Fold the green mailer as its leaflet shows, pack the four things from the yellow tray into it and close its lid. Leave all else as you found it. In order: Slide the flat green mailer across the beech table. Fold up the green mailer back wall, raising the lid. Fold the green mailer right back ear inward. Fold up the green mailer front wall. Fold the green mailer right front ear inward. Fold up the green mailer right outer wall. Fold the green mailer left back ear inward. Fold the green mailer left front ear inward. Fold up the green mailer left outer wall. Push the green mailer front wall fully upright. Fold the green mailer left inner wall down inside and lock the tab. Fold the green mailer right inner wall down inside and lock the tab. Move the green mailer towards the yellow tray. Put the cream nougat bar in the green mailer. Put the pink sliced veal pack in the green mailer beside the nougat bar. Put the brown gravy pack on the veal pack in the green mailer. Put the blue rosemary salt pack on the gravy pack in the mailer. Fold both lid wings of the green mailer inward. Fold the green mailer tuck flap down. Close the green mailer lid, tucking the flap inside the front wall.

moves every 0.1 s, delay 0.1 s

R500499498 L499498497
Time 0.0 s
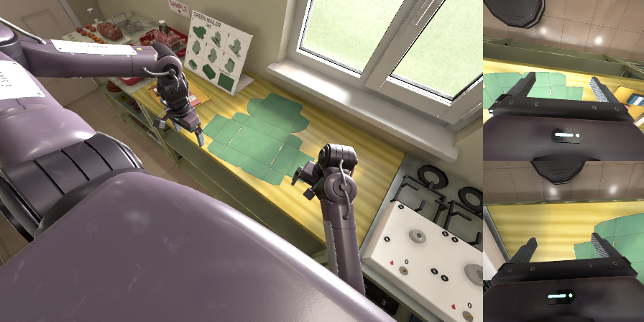C559 R555658311500600500420500560110e550624223 L450649364500600500420500560110e401545321 E537559

B500502500
B499507499
B497515499
B496523499
B495530498
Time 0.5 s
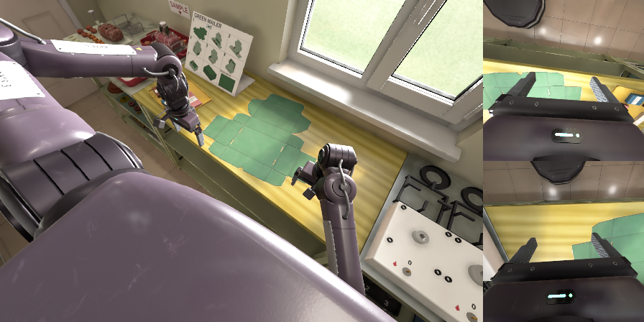C559 R554658312500600500420500560110e549624223 L449649365500600500420500560110e400545321 E537559

B494535497
R499500500 B493541497
B492545497
B492548496
B492551496
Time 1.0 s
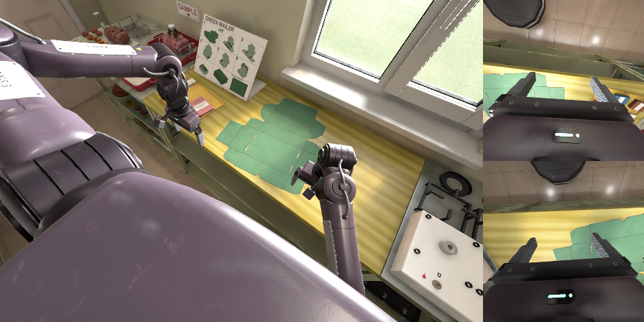C559 R555658312500600500420500560110e552624222 L450649365500600500420500560110e403545319 E537559

B491553496
L499499498 B491554496
B491554497
B491552497
B492549496
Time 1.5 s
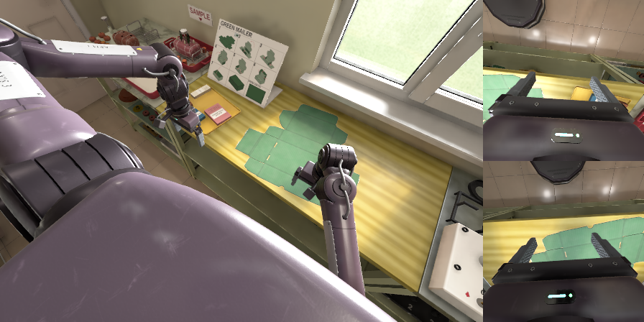C559 R555658311500600500420500560110e553624222 L450649364500600500420500560110e404546319 E537559

B493546496
B493542497
B494536498
B495530498
B496524498
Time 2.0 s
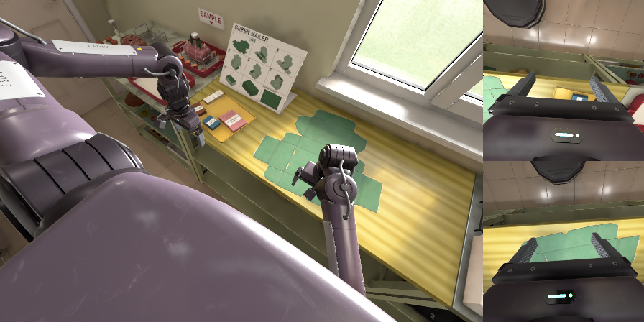C559 R556658311500600500420500560110e552624222 L451649364500600500420500560110e403545319 E537559

B497517499
B498509499
hold
hold
hold
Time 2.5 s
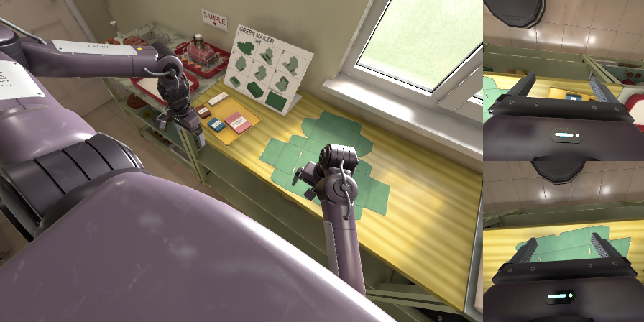C559 R556658311500600500420500560110e550624223 L451649364500600500420500560110e402545320 E537559

hold
hold
E499500
E486498
E459495
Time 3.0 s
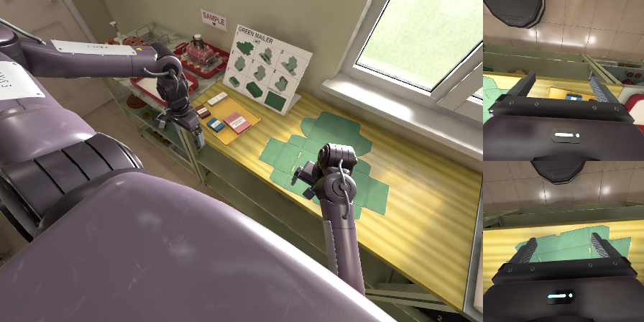C559 R555658312500600500420500560110e550624223 L450649364500600500420500560110e401546320 E537559

E426491
E399488
R501500498 E389487
E399488
E427492
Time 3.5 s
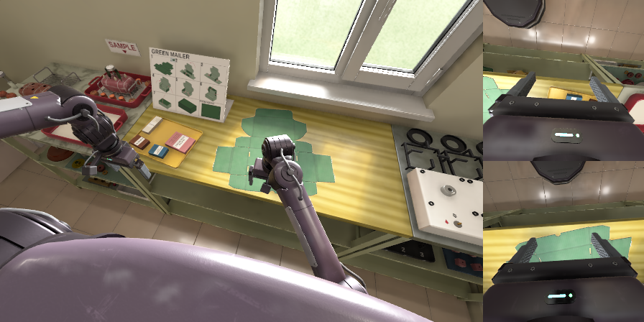C556 R516659328500600500402500520110e549625246 L398650330500600500402500520110e373546270 E511556

hold
R501499499
hold
hold
hold
hold
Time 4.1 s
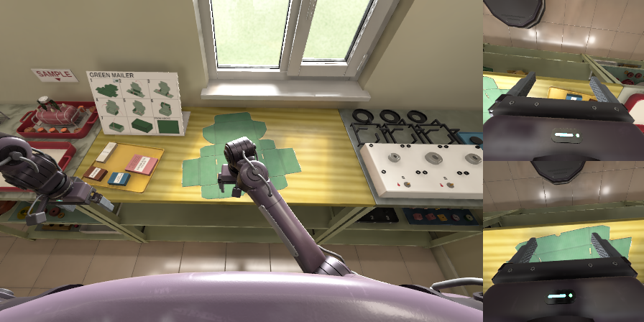C555 R497660329500600500400500501110e545625255 L381651309500600500400500501110e368547245 E500554

hold
R493498512507500503460 L501498497500500500460
R486497525514500507460 L501498497500500500460
R484495530517500508460 L501498498500500500460
R488492531517500507500
R503485536515498504460
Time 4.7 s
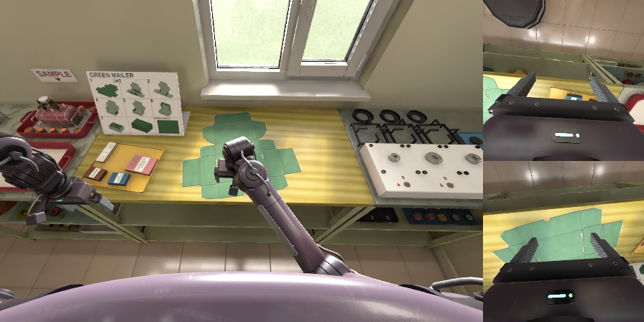C555 R491658340492598519400491500099e545625256 L381650309500600500400500501106e368547245 E500554

R520480541514496500460 L501499497500500500460
R527478543513495498460 L501499497500500500460
R528479543512496497460 L501498497500500500460
R527481544510497498460 L501498497501500500460
R528485544508497498466 L500499497501500500460
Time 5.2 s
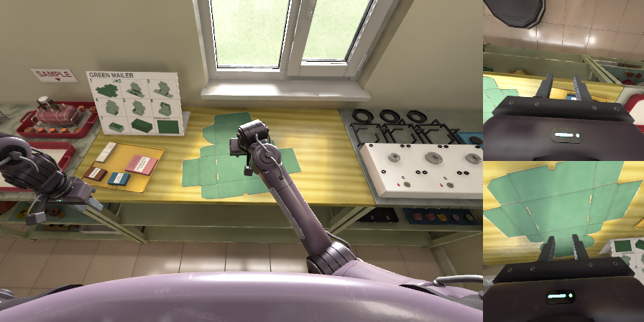C555 R502648363491590542401494491027e549623263 L381650309500600499400500501034e368547245 E500554

R528488544507498499500
R528491544505498499500
R528492544504498499500
R528492544505499499500
R529492544505499499500 L501498497
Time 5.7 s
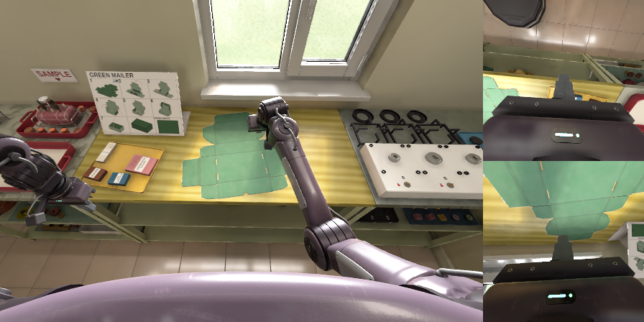C555 R517643389491586550401497486000e547617275 L381651309501600500400501501000e368547244 E500554

R529491544505499499500
R529491544504499499500
R527492540504499499500
R517494524
hold
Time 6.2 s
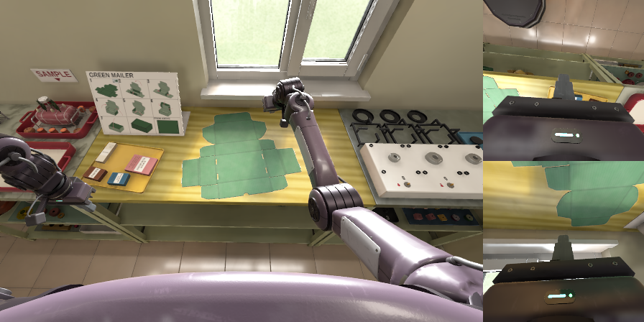C555 R531639412491582556401500484000e549604290 L381651309501600500400501501000e368547243 E500554

R502499498
R501499497
hold
hold
R502500499
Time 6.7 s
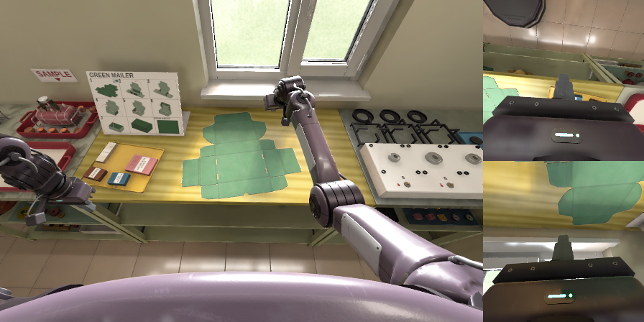C555 R531639412491582556401501484000e550603292 L381651309501600500400501501000e368547244 E500554

R503499498
hold
hold
hold
hold
hold
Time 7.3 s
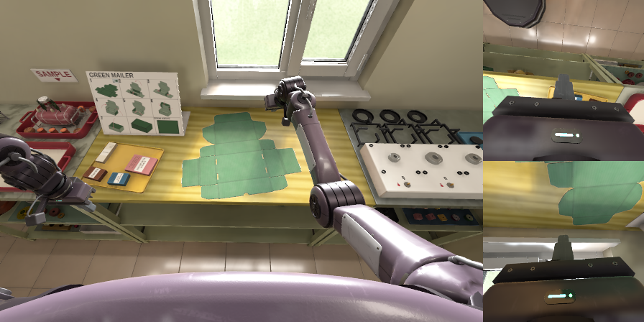C555 R532639412491582556401500484000e550603291 L381651309501600500400501501000e368547244 E500554

L500498499
L498499503502499500500
L496501507505497500500
L495502512507496499500e498515493
R501499498 L494504515508496499500e499522492
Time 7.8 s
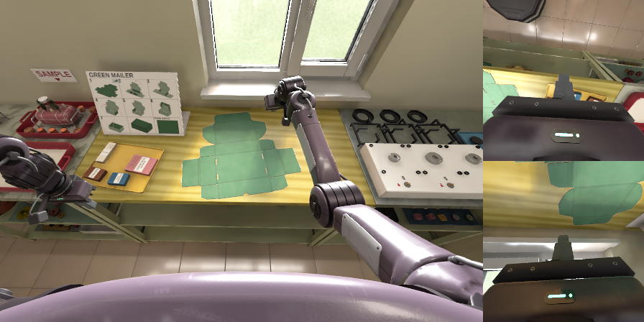C555 R532639412491582556401500484000e550603291 L380651312501600505400501498000e367549243 E500554

Re499497503 L495506519509496499500e500528493
L497508524511495499500e502534495
L501509530511496498500e504539498
L506512532510496497500e507544503
L512511540511496498500e511547509
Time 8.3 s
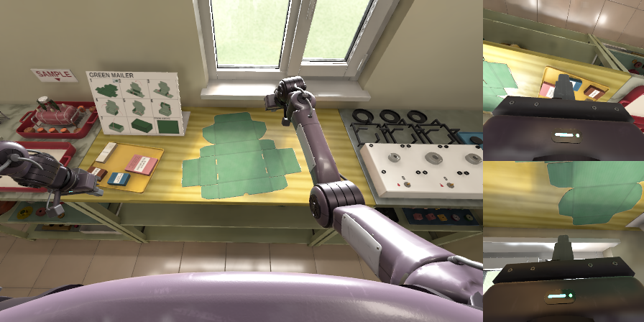C555 R532639412491582556401501484000e550603292 L378656327503597523401506490000e368564240 E500554

L519512544511497498500
L528510548510499497500
L536506552509500498500
L544501555508501499500
L551496556508503499500
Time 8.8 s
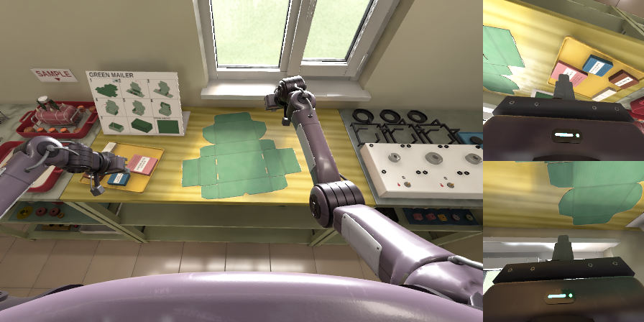C555 R532638412491582556401501484000e550603291 L392662354507591540401513489000e377587250 E500554

L557490556508505500500
L561485554507506502500
L563480549506508503500
L563475544506508503500
L560473538506508504500
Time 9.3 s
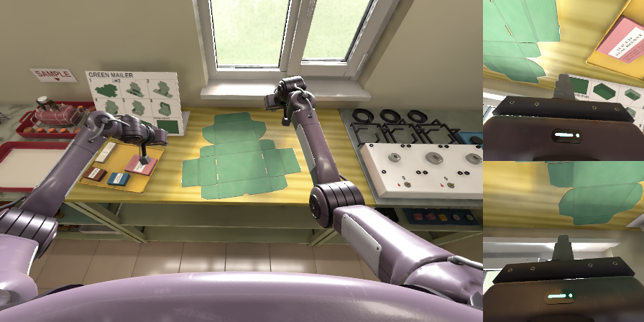C555 R532639412491582556401501484000e550603291 L424655383511586550401511502000e394598273 E500554

L555473531505508505500
L549474525504507504500
L541477519504506504500
L533480514504505504500
L524485509503503503500
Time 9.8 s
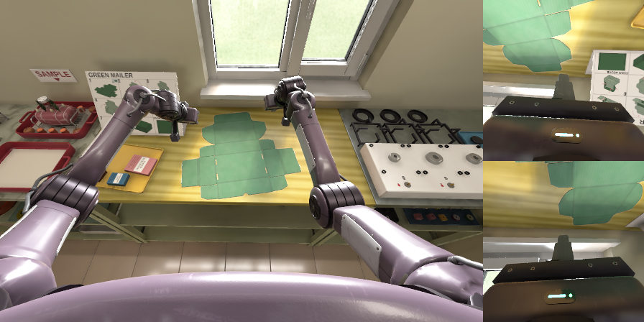C555 R531639412491582556401500484000e549604291 L450642398511583555401502516000e409595289 E500554

L514490504
L505496500500501500500
hold
hold
hold
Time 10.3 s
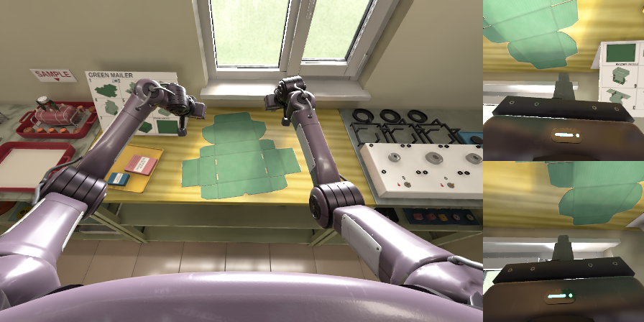C555 R532638412491582556401500484000e549604291 L456639401511582556402500519000e414593293 E500554

hold
hold
L501498498
L502497497
hold
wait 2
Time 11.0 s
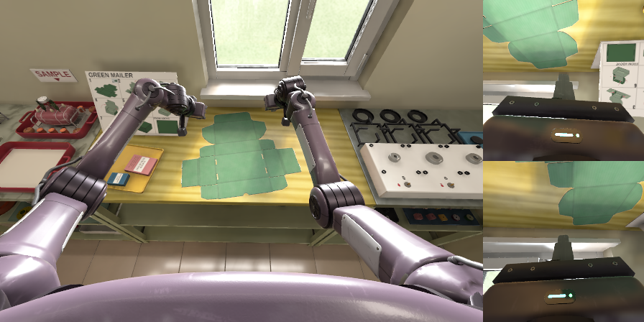C555 R532638412491582556401500484000e549604291 L456638400511582556402500519000e413593292 E500554

R501501498 L501501498
R501505498e501502504 L501505498e503505502
R501512498e501509504 L501512498e503512502
R501518499e500515504 L501518499e503518502
R501522499e499517503 L500522499e503520502
R501525499e499518503 L500525499e503521501
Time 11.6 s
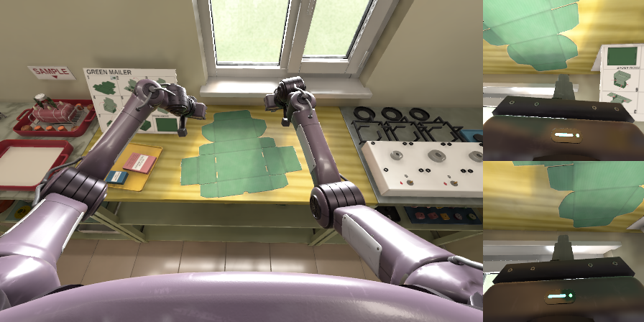C555 R532639412491582556401500484000e550604291 L456639400511582556402500519000e414594293 E500554

R500524498e500518503 L500524498e503521501
R500521498e500518503 L501521498e503520502
R501520498e500518503 L501520498e503520502
R501520498e500517503 L501520498e503520502
R501520498e500517503 L500519498e503519502
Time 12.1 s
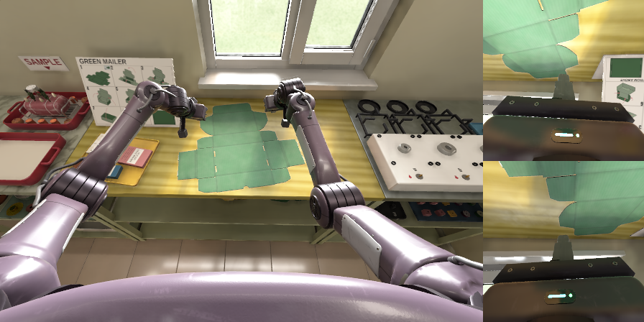C555 R532640412491582557401500484000e550604291 L456640400511582556402500519000e414594292 E500554

R501519498e499517503 L500518499e503518503
R501519498e499517503 L500519499e503519503
R500519499e500517504 L501519498e503519502
R500520499e500517504 L501520498e503520502
R501519498e500517503 L501519499e503519502
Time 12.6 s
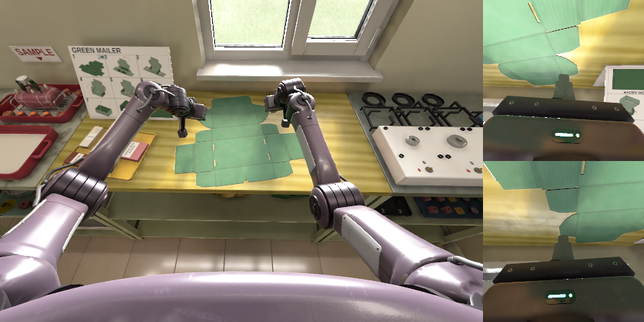C555 R532640412491582556401500484000e550604291 L456640400511582556402500519000e414594292 E500554

R501516498e500516503 L501516499e503518503
R501510499e499513504 L500510498e502514503
Re499504504 L500503498
R500499498
hold
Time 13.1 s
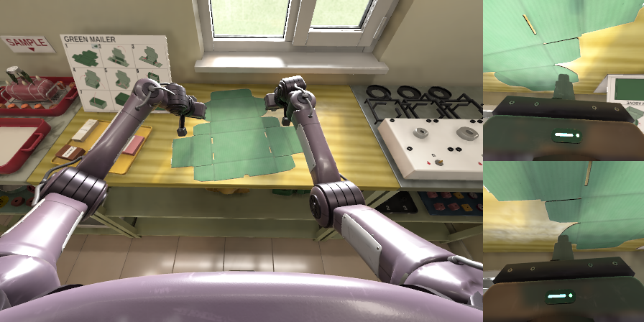C555 R532638412491582556401500484000e549603291 L456638400511582556402500519000e413593292 E500554

hold
hold
R507510486 L501519499
R513520473 L502536499501500501500
R515526467500500501500 L502534498
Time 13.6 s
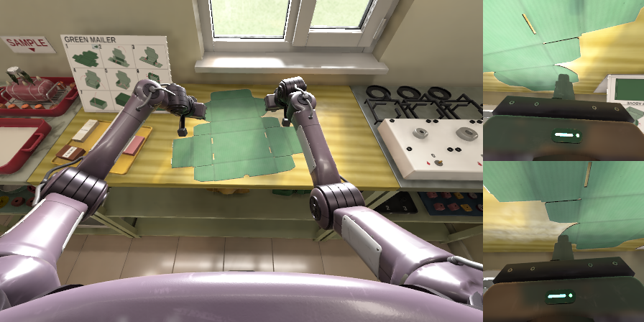C555 R533640410491582557401500484000e550606289 L456642401511582556402500518000e414594292 E500554

R514524470 L501522498
R509521480 L500516498500501500500
R504516491 L500513499
R501514497 L500509499
R500513500
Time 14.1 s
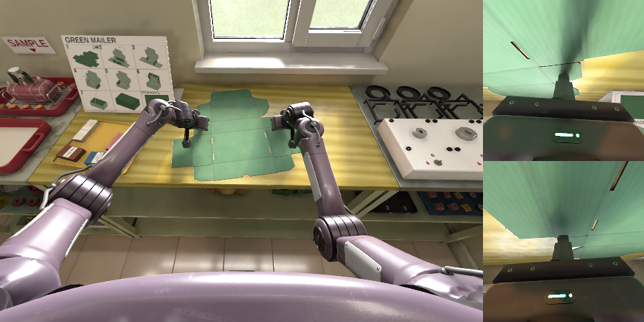C555 R538652398490582557401500484000e552616278 L456653401511581557402499519000e415597292 E500554

R500509501
hold
hold
R502509493 L501508494
R503509484 L502507489
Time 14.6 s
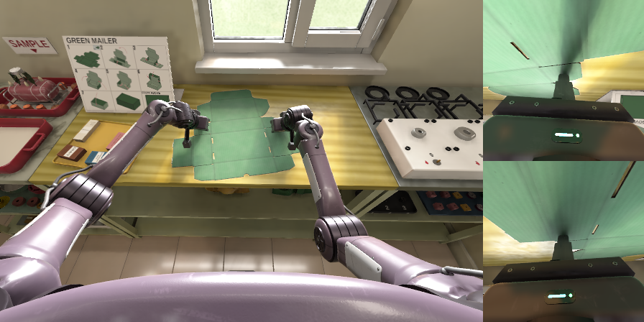C555 R538653399490581557401500484000e553616279 L456653403511581558402500519000e415597293 E500554

R503509475 L504506482
R504509469 L504506477
R504509466 L505507476
R504510465 L505507476
R504510465 L505507475
